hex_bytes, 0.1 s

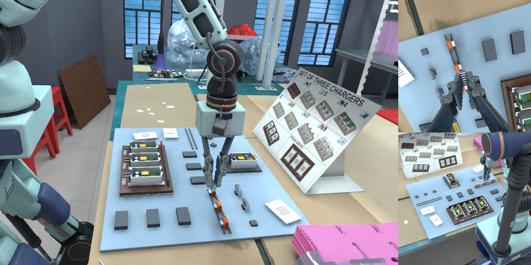R 65 394 616, 1 100 0, -98 1 -19, 9. Base. Camera 489, 3 41 91, 100 -8 0

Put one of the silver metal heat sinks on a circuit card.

7388FB7FF800800800F3C800800800
